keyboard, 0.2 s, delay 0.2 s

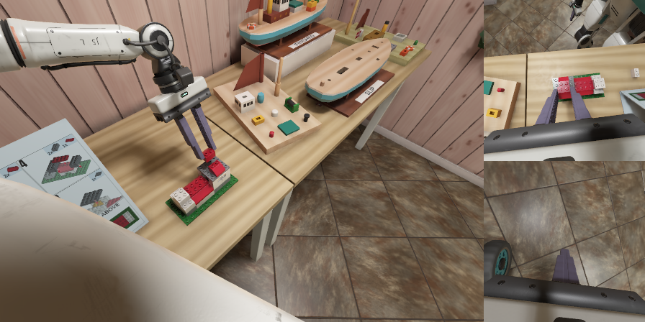R 385 972 -252, 32 94 6, 85 -26 -45, 0. L -94 440 380, 29 92 -27, -67 -1 -75, 31. Base. Head 25 52. Camera 1305, 0 79 62, 100 0 0

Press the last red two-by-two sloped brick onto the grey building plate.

L> x30
